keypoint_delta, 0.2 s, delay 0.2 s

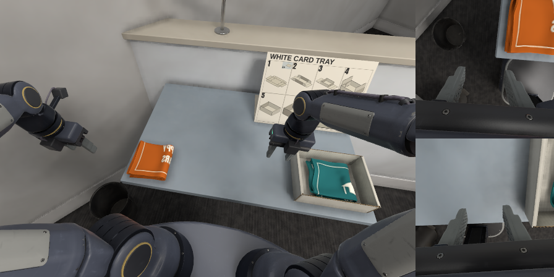R 229 537 323, -7 100 1, 98 7 -17, 50. L -372 482 317, 3 99 17, 99 0 -17, 55. Base. Camera 694, 0 81 59, 100 0 0

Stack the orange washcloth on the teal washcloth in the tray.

R428501509493498502493502501 L500500500 B500500500
